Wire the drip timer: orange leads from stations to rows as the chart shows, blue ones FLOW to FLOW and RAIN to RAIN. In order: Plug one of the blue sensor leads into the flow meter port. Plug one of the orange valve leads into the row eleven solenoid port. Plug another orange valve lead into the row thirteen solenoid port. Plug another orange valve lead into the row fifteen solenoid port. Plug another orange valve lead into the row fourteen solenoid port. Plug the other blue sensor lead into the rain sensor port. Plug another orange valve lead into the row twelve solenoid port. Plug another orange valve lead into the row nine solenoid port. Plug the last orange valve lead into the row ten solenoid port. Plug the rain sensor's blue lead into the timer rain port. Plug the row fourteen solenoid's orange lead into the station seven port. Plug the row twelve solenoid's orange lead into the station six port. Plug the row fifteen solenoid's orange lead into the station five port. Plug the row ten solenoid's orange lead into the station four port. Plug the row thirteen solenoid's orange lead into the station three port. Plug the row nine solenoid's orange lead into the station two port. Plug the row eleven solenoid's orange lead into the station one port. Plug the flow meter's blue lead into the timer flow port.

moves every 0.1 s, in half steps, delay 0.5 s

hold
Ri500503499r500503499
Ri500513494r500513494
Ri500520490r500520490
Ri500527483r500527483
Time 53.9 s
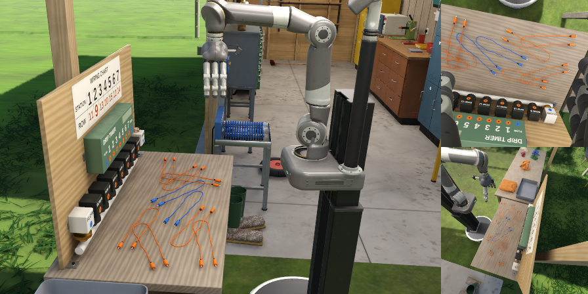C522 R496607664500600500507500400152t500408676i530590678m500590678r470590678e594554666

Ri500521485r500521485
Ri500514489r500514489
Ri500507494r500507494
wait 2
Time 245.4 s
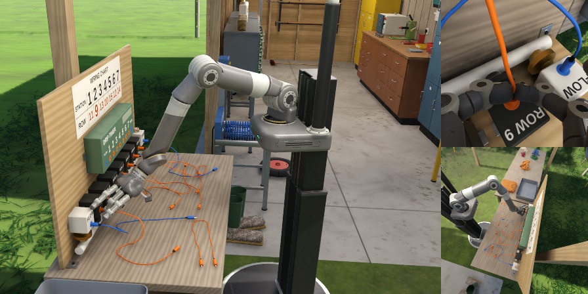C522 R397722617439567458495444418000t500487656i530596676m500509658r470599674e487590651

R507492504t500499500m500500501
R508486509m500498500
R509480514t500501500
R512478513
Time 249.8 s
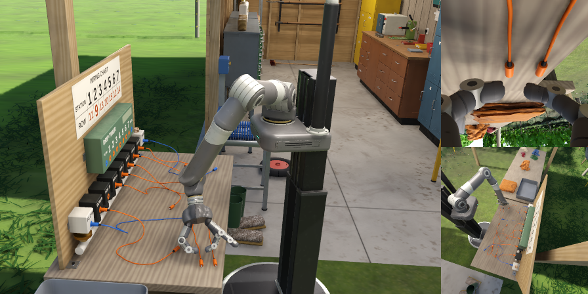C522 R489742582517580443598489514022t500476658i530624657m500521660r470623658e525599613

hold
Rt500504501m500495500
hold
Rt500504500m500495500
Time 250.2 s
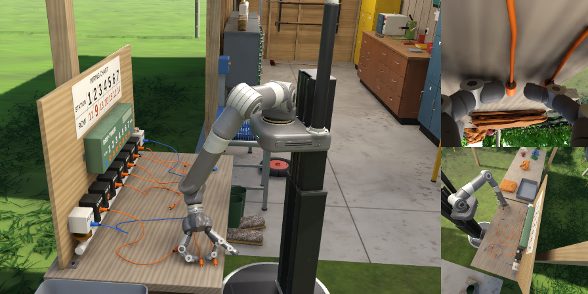C522 R489749581517580442598489514021t500477657i530624657m500521660r470623658e523606612

Rt500504500m500495500
Rm500495500
Rt500503500m500495500
Rt500504500m500495500
Rt500502499i500498502m500495497r500500499
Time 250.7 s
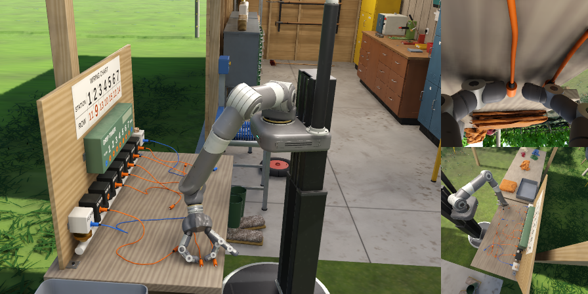C522 R489749581517580443598489514016t500479658i530624657m500518660r470623658e523606612

Rt500503498i500496503m500494496r500499501
Ri500495504r500499501
R500492500i500496503m500494497
R500476500t500504498i500498502
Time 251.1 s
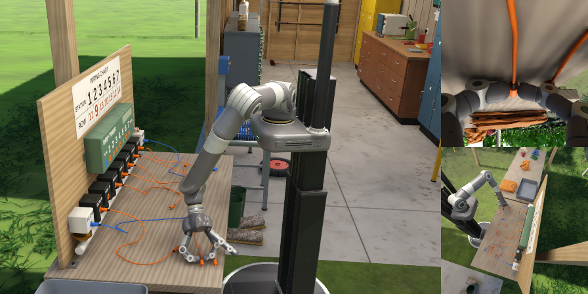C522 R489750581517580443598489514007t500482658i530624657m500513661r470623658e523606612

R496458502500502500500i500497502m500493497r500499501
R491446508501506498500i500496503m500492496r500498502
R476450522501516496500t500505498i500494504r500496503
R456464539501532490500t500506497i500494504m500491495r500496503e475468523
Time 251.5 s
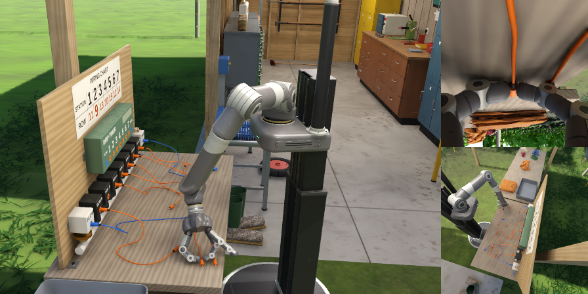C522 R490750581517580443598489514007t500482658i530621660m500512660r470621660e523606612

R441478552499542486500i500495504m500490495r500497502e459480528
R435484557499546486500t500507496m500489494r500496503e453486533
R436484558498548487500r500495503e452486537
R436484558495548488500t500508496m500488493e454484537
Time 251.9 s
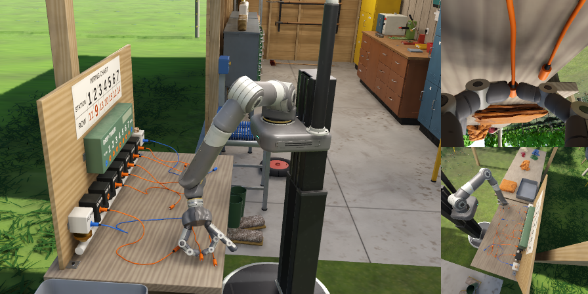C522 R489742582516580443599489511006t500482658i530617663m500512661r470621661e524599614

R436484558495548488500m500487493r500497502
R433486559495548488500m500486492
R435484557494548489500t500509495
R436486558492548491500m500485491
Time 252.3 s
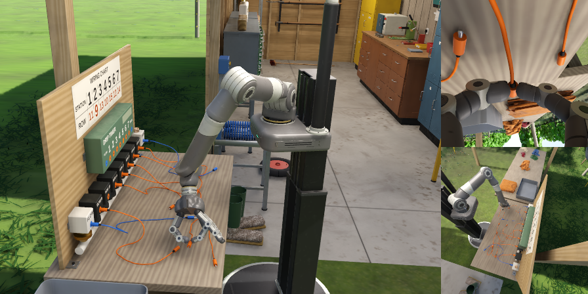C522 R475735594504579439595479478006t500483658i530611668m500512661r470615665e514592622

R436484558489548491500e466490539
R435484557489546491500t500510494m500484490r500499501e469494536
R435484557489546491500
R436486556490548494500t500511493i500499501m500482489r500498501
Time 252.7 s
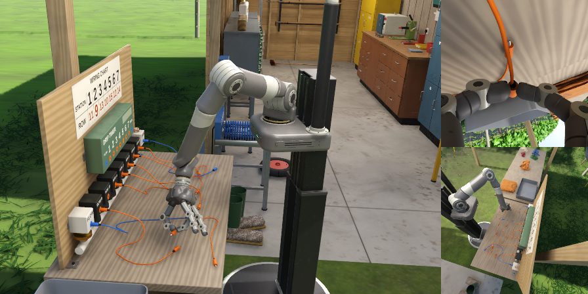C522 R462732605490577437581470450006t500483658i530611668m500512661r470611667e507589628

R437486557488548495500
R437484557487548497500t500512492m500481488
R435484557487548497500t500513492i500500499r500499501
R436486556486548498500m500480487r500498501e486498522
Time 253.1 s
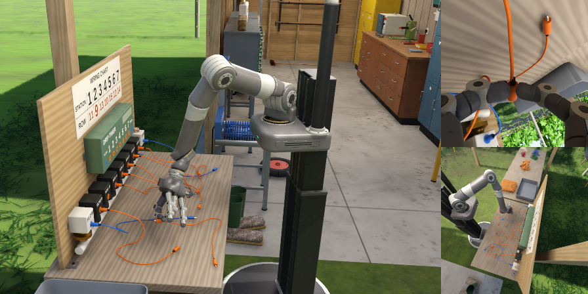C522 R445728619471574439552459425006t500483658i530611668m500512661r470611668e497586639

R438488547489542501500i500499500m500479487
R437490536493530499500t500514491i500497502m500479486r500498501
R443494522496518499500
R454498513499508502500t500515490i500496502m500477485r500498501
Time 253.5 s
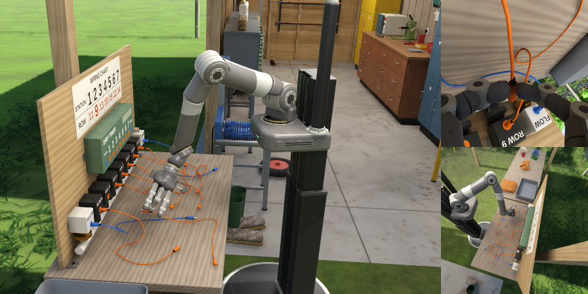C522 R431725632453570447520450416006t500483658i530610669m500512661r470609669e492584648

R473500503i500496503r500496502
R490498499t500513492i500492504m500480488r500492504
Rt500511493i500492504m500483490r500492504
Rr500493504
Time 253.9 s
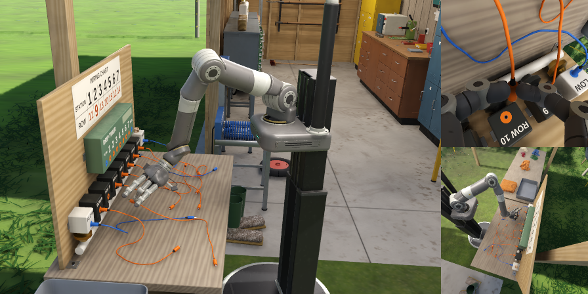C522 R416722641440567456496443418006t500483659i530608669m500512661r470607670e489585652

Ri500496502
R500502497
R500508494
R500510494
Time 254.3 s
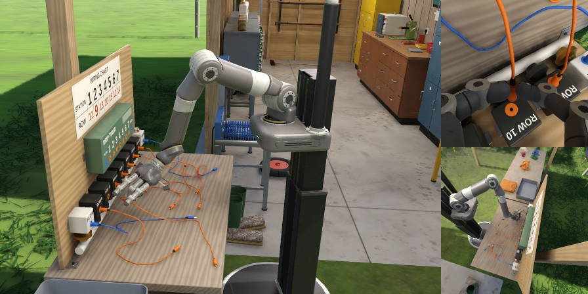C522 R411722642439567457495443418006t500483659i530601673m500512661r470601673e488586652

R499510492
R501508493
hold
hold
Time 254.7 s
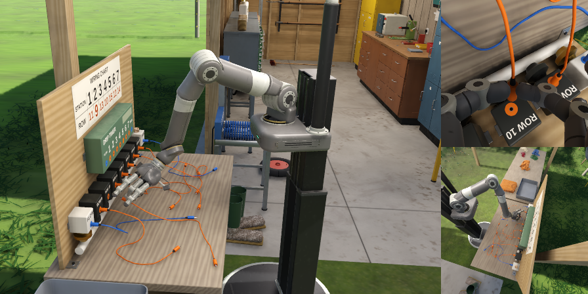C522 R411722642439567457495443418006t500483659i530596675m500512661r470596676e488586652

hold
R514500499
R531502498503500500500
R544512495511502499500
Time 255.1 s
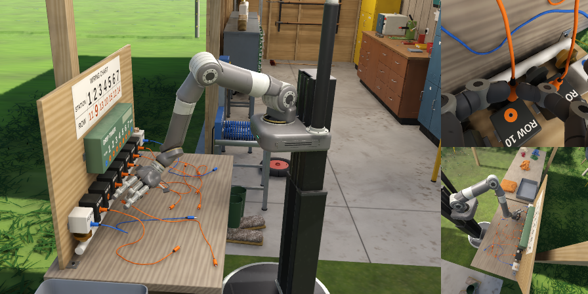C522 R411725641439567457495443418006t500483659i530596676m500512661r470596676e488588651

R544524495520502499500
R531532495528500498500t500513492i500499500m500482489r500499500
R515536495534500498500t500512493m500483490
R508538494535502499500t500514491m500480487
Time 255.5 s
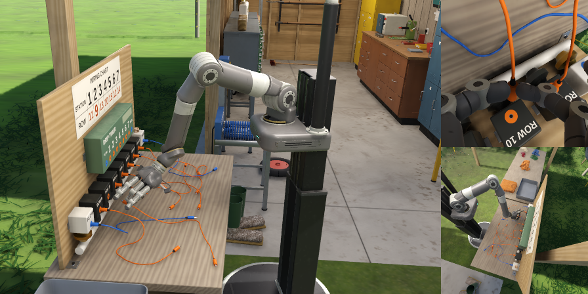C522 R415725640439567458495444418006t500483659i530596676m500512661r470596676e489587650

R508538494535502499500t500516490m500475483e557544422
R508538494533500499500t500518488m500472480e556548429
R507538495528500498500t500520486m500469477e548550441
R504544498520502499500t500523485m500467474e536550455
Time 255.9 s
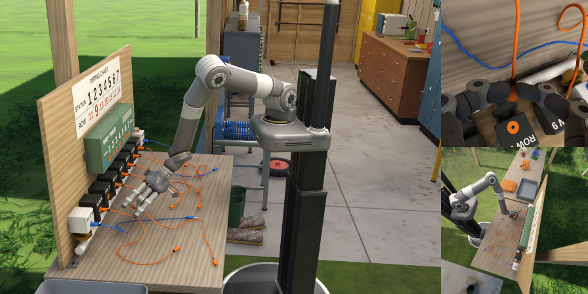C522 R421731640440574469495458410006t500483659i530595676m500512661r470595676e495588641

R501546498513502501500t500524484m500465473e521552470
R501540498t500523484i500499501m500467474r500499501
R501532498503500500500t500520486i500496502m500471479r500496502
R503528500t500519488m500475484
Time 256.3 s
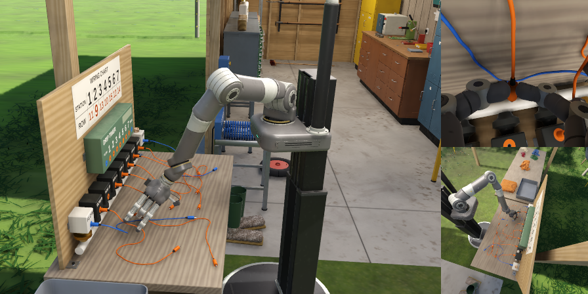C522 R423740639441580490494483402006t500483659i530595676m500511661r470595676e508599623

Rt500521486i500495502m500472481r500498500
Rt500523484i500495502m500470478r500501500
Rt500525482i500496502m500467474r500502499
R502514494t500526480m500466472
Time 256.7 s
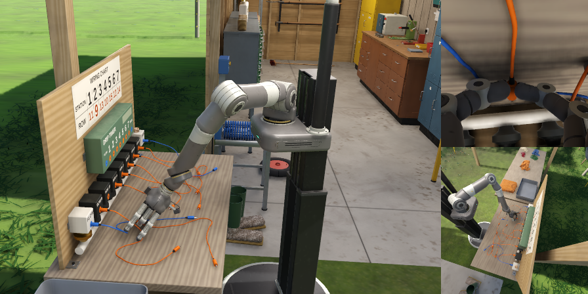C522 R423747639440580493493487401005t500482660i530597675m500510660r470594677e509607621

R502498494t500527480m500466473
R502480494510498501500i500497502m500466473
R500458500503498503500
R496440505492500503500t500526480i500499501m500467475
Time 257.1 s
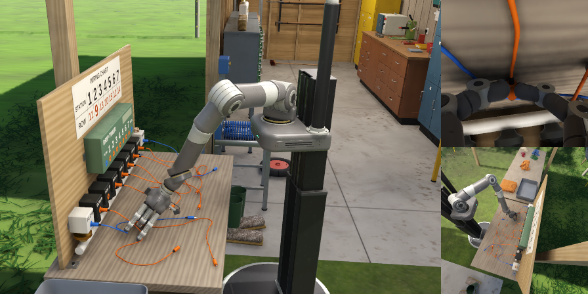C522 R423748640441580491493484402005t500482661i530598674m500510660r470593677e507606622

R492440509479500503500t500523483i500495502m500471480r500497501
R488450511469500502500t500520486i500493503m500476484r500494503
R486454509465498501500i500496501m500477485r500497501
R486454509463498503500t500517489i500501500m500480487r500501500
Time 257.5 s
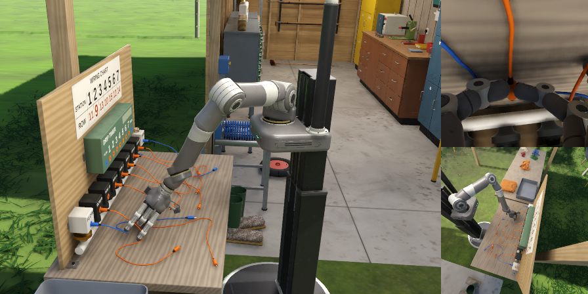C522 R423745638441580492494486401004t500482662i530595676m500509660r470594677e508604622

R477460509466498502500t500519487i500504498m500477484r500503499
R474474506475498502500t500522485m500473480r500503499
R483488504t500523483i500502499m500471477r500502499
R496496499i500502499m500472477r500502499
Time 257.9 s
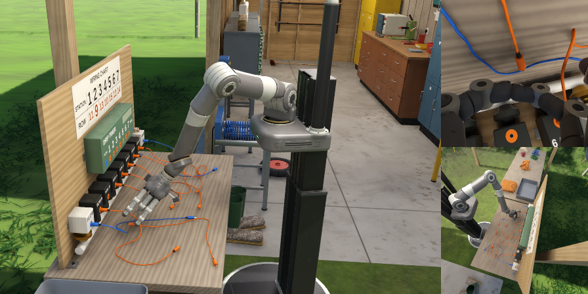C522 R421731640439576476494466406000t500486658i530589679m500503657r470590678e500590635

hold
Rt500520485i500496502m500474480r500496502
Rt500517487i500491503m500478483r500492503
R501502498503498500500t500512490i500498501m500484488r500498501
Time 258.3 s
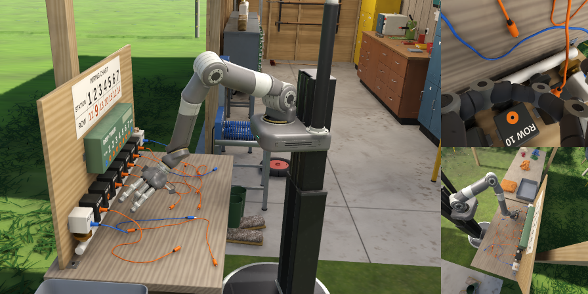C522 R417725641438569463495450414000t500487659i530593677m500504658r470593677e492586647

R504504495507492501500t500500495i500516492m500500496r500517491
R506506490513486501500t500489499i500530484m500517502r500527485
R509510487518482500500t500486500i500530481m500521504
R510514482521478500500t500489501i500518487m500517504r500516489
